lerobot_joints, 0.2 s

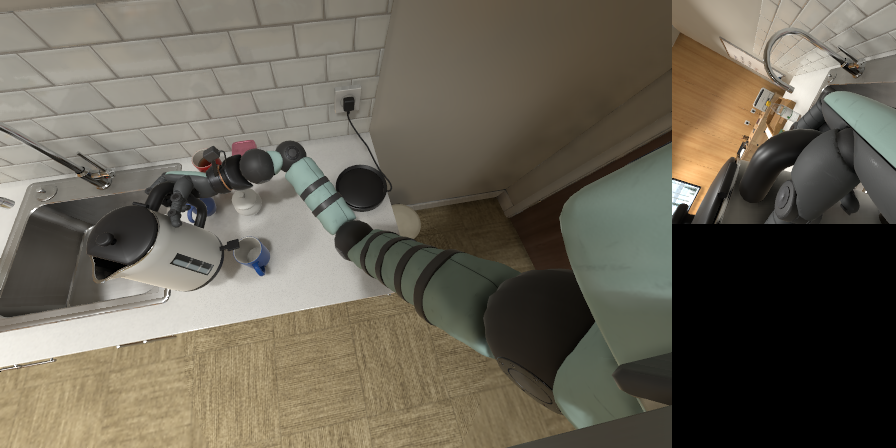R joints 60 33 85 -74 -12 126, 530 -317 288, 69 72 6, 72 -67 -17, 59, tips 15 -38 107, 21 35 73, 5 39 70, -11 32 65, -23 21 68. Torso joints 353. Base. Camera 189 -55 703, -7 -36 -93, -98 18 0
{"j1.pos": 60.5, "j2.pos": 32.6, "j3.pos": 85.0, "j4.pos": -74.0, "j5.pos": -12.0, "j6.pos": 126.4, "grip.pos": 62, "thumb_x.pos": 14.7, "thumb_y.pos": -37.6, "thumb_z.pos": 106.8, "index_x.pos": 20.8, "index_y.pos": 35.2, "index_z.pos": 73.5, "middle_x.pos": 5.0, "middle_y.pos": 38.5, "middle_z.pos": 69.8, "ring_x.pos": -10.6, "ring_y.pos": 31.9, "ring_z.pos": 65.0, "little_x.pos": -23.5, "little_y.pos": 21.5, "little_z.pos": 67.6, "t1.pos": 352.8, "forward.pos": 0.0, "left.pos": 0.0, "turn_left.pos": 0.0}

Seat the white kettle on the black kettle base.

{"j1.pos": 62.4, "j2.pos": 31.6, "j3.pos": 87.5, "j4.pos": -72.8, "j5.pos": -12.8, "j6.pos": 128.5, "grip.pos": 62, "thumb_x.pos": 14.6, "thumb_y.pos": -37.4, "thumb_z.pos": 107.0, "index_x.pos": 20.6, "index_y.pos": 36.0, "index_z.pos": 69.1, "middle_x.pos": 5.0, "middle_y.pos": 38.6, "middle_z.pos": 62.4, "ring_x.pos": -10.3, "ring_y.pos": 32.5, "ring_z.pos": 63.3, "little_x.pos": -23.6, "little_y.pos": 21.1, "little_z.pos": 66.9, "t1.pos": 353.2, "forward.pos": -0.1, "left.pos": 0.0, "turn_left.pos": 0.0}
